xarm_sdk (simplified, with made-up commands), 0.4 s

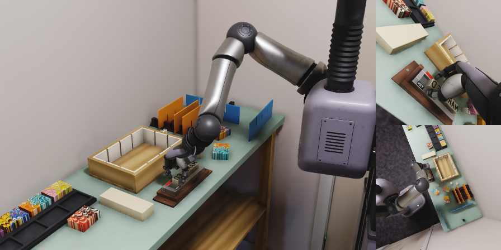R 454 35 49, 0 -2 -100, 97 -26 0, 19, tips 13 16 105, 13 59 106, 6 37 54, -9 35 48. Base. Camera 86 1042 734, 28 -85 -44, -95 -31 -1
arm.set_servo_cartesian([454.5, 35.0, 49.3, -180.0, 0.9, 75.0])
arm.set_gripper_position(204)
arm.move_thumb(13.3, 16.5, 104.8)
arm.move_index(13.1, 59.5, 106.1)
arm.move_middle(5.7, 37.3, 54.3)
arm.move_ring(-8.6, 35.2, 48.2)
base.move(0.0, 0.0, 0.0)

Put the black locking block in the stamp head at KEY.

arm.set_servo_cartesian([453.3, -16.1, 105.4, -180.1, 1.0, 68.0])
arm.set_gripper_position(206)
arm.move_thumb(12.3, 16.9, 104.8)
arm.move_index(12.1, 61.9, 105.0)
arm.move_middle(5.2, 36.3, 61.8)
arm.move_ring(-8.6, 33.6, 54.5)
